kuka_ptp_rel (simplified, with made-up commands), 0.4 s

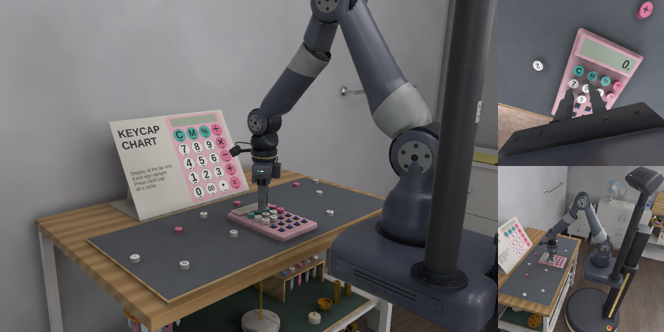R joints -9 40 101 0 39 -30, 457 63 72, 0 0 -100, 62 -78 0, 30. Torso joints 520. Base. Camera -334 840 474, 71 -65 -26, -67 -74 1

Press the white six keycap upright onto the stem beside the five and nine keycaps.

PTP_REL {A1 -3.45, A2 10.10, A3 -20.95, A4 -0.26, A5 11.07, A6 22.36}
